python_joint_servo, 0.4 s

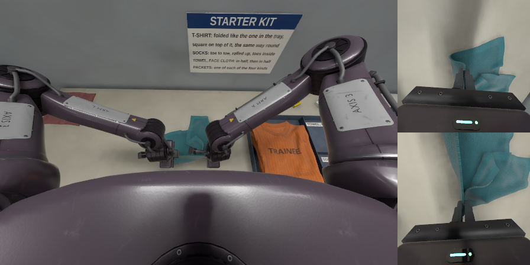R joints 93 14 -129 124 -55 -31 -77, 308 -53 91, 22 6 -97, 98 0 22, 5. L joints 87 36 -126 129 -57 -38 86, 308 127 92, 22 -4 -97, 97 1 22, 3. Torso joints 847. Base. Head 0 63. Camera 119 1 717, 45 0 -89, 0 -100 0
right.servo_j([1.615, 0.238, -2.258, 2.156, -0.954, -0.548, -1.347])
right.gripper.move(0.005)
left.servo_j([1.513, 0.629, -2.208, 2.257, -0.987, -0.671, 1.494])
left.gripper.move(0.003)
torso.move(0.847)
base.move(0.000, 0.000, 0.000)
head.move(-0.001, 1.100)

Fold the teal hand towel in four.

right.servo_j([1.495, 0.271, -2.278, 2.133, -0.931, -0.638, -1.409])
right.gripper.move(0.004)
left.servo_j([1.395, 0.588, -2.220, 2.210, -0.946, -0.750, 1.475])
left.gripper.move(0.000)
head.move(0.001, 1.099)
